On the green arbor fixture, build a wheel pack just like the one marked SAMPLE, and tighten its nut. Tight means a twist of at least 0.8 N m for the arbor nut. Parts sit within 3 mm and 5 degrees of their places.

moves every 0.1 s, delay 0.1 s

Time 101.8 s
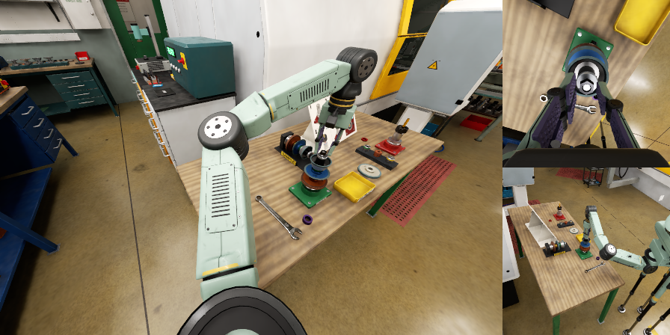C540 R561580368500600500591501459029e484548331 E493541

R499500500500442500500
R500500500500442500500
R500500500500442499500
R500499500500442499500
R500500500500442500500
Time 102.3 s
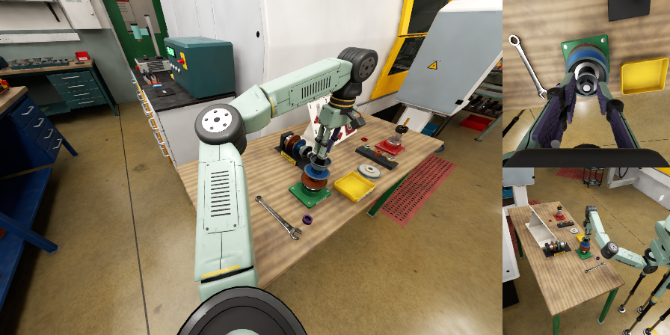C540 R561581368500600500582500557029e483543329 E493541

R500500500500441500500
R500500500500441500500
R499499500500441500500e499493496
R500500500500441500500e500497499
R500500500500442500500e499498499
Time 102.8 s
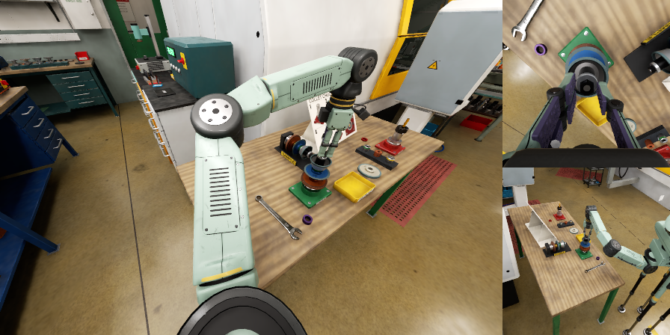C540 R561580368500600500492500600029e483539327 E493541

R500500500501442500500e500502501
R500500500501442500500
R500500500500442500500e500500500
R500500500500441500500e500500500
R500500500500441499500e500500500
